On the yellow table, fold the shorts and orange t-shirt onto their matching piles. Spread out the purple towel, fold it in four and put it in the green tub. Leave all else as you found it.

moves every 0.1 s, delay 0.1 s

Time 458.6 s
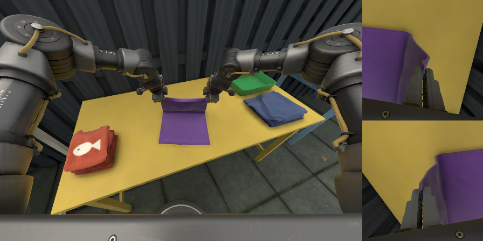C550 R536614389494586550499550414004e589529326 L472615390508586550501449586004e419526327

R500510472501500500500 L499511472501500500500
R500513473 L499512472
R500515473 L500514473e497502500
R500514474501500500500 L500514475501500500500e501503501
R500514475 L500515475e500504501
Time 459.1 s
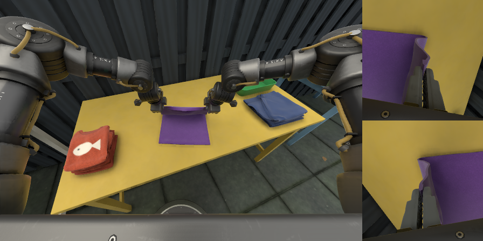C550 R536620376494586551499551414004e592530325 L471620377508586551501449586004e416527327

R500515476 L499515475501500500500
R499517477501500499500 L499517477501500500500
R499518477502500499500 L499519478502500500500
R499520478 L500520479
R500521479502500500500e494513504 L500520479502500500500
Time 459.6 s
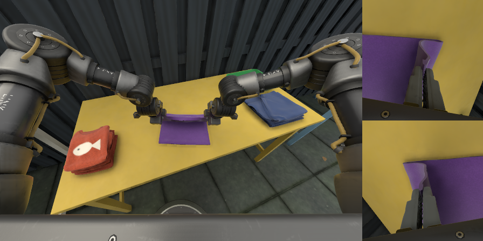C550 R536628364494585553499553415004e591534326 L471628365508585553501447585004e416531328

R500522480 L500521480
R500520481502500500500 L500521481502500500500
R500520482 L500521482502500500500
R500519484502500500500 L500520484
R500518487 L499517487e499523502
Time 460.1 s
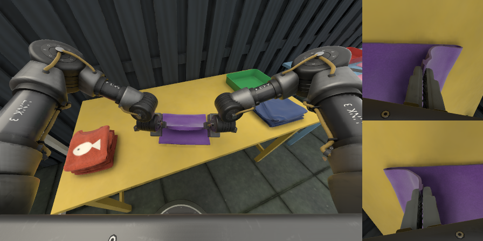C550 R536638354494584555499555416004e589542328 L471638355508583555501445583004e419539329

R500515489 L499515489501500500500e498523502
R500511492501500500500 L499512492
R499508494 L500508494502500500500
R500504497
L501501499
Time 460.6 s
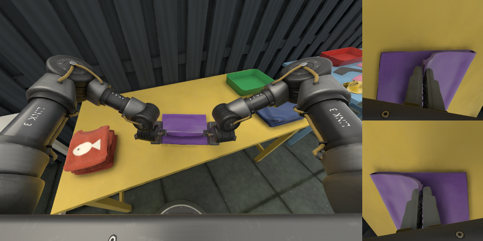C550 R536644349494583556499556417004e587548329 L471645350508583556501444583004e420547330

hold
hold
hold
R500500498501500500500 L500500498
R500501495 L500500496
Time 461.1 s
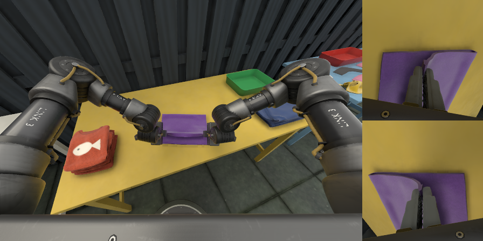C550 R536645349494583556499556417004e586548329 L471645350508582556501443582004e420548330

R500501492 L499500494
R501501492 L499500494
R501501493 L499501494
R501501494 L500501495
R500501496e500506500
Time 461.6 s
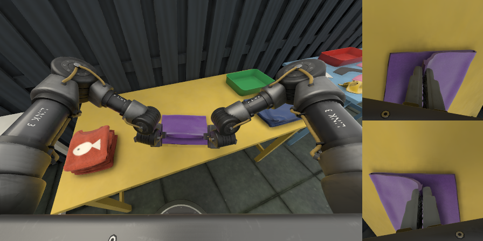C550 R536645346494583556499556417004e585549329 L471645348508582556501443582004e421548330

Re501505500
hold
hold
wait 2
R500499500500500500538 L500500500500500500538
hold
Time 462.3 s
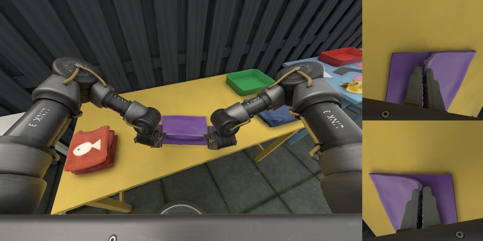C550 R536646345494583556499556417004e585551329 L471646347508582556501443582004e422549330

hold
R500500500
hold
hold
hold
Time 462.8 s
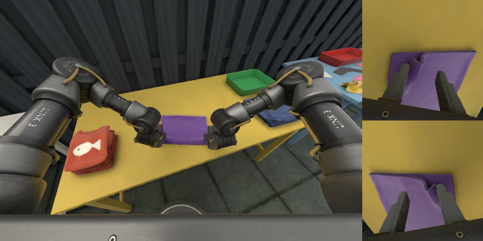C550 R536646345494583556499556417042e585551329 L471646347508582556501444583042e422549331

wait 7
R500498495 L500497495
R500496489 L500495490
R500492483499500500500 L499491483499500500500
R501488480498500500500 L498488480498500500500
R503484480497500500500 L497483479497500500500
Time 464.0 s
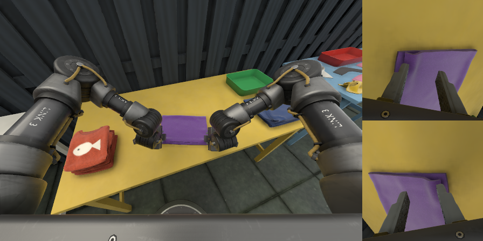C550 R536644341494583556499556417042e582549330 L471644343508583556501444583042e424547331

R505480481496500500500 L495480481495500500500
R508476484494501499500 L493476483493499501500
R509472487492501499500 L491473485491499501500
R509470491490501499500 L491470488490500502500e483463491
R509469495489500499500 L491469492490500502500e478463489
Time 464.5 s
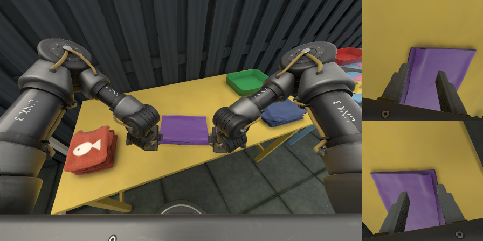C550 R539634333495587549498549413042e582537329 L468634335507587548501452588042e423536329

R508470499490500499500 L492470496490499502500e477466488
R507470502491500499500 L492470499491499501500e475471487
R507471503491501499500 L492471501491499501500e476473486
R508471504491501499500 L491471503491500501500
R509470506491501498500e518474483 L491470506491500502500
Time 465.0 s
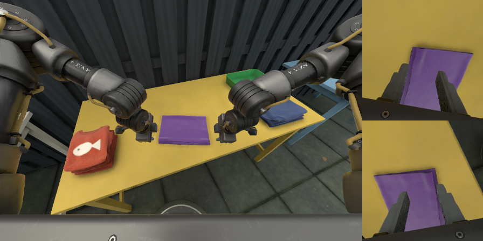C550 R543619332496594534498534406042e595522322 L464619332505594534501466594042e412520323

R510470508492500498500e515475483 L491470509492500502500
R509472509492500498500 L492472511492499502500
R508475509493500499500 L492475511493499502500
R506480508494501499500 L494480510495500502500
R505486506496501499500 L496486508496500501500
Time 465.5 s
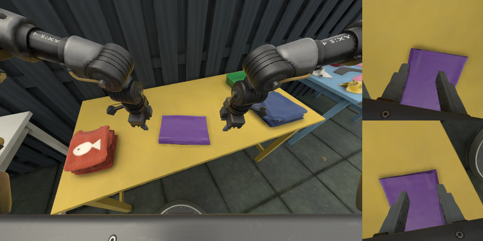C550 R547605336499598521499521402042e602511314 L459605337502598520501480598042e404510317

R503493504 L498493504
R501497502
hold
hold
B500500498
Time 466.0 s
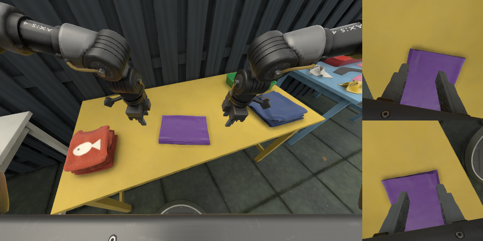C550 R548601337500598517498517402042e603509313 L458601339501599517501483599042e403508316

B500500492
B501500484
B502500475
R502500500 L502499501 B502500466
B502500457
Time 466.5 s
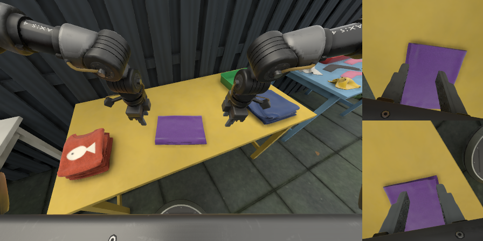C550 R548601337500598517498517402042e602509314 L458601339501599517501483599042e402508314

R502500499 B503500450
B504500444
B504500439
B504500433
L501500500 B504500427
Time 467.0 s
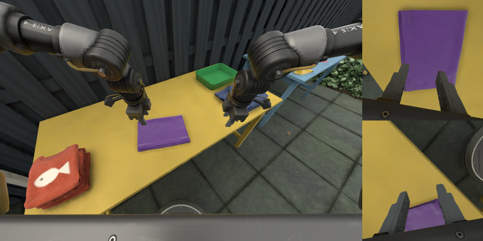C550 R549601337500598517498517402042e601509315 L459601339501599517501483599042e401508313

B504500424
R501500499 B504500420
B505500419
B505500416
B505500415
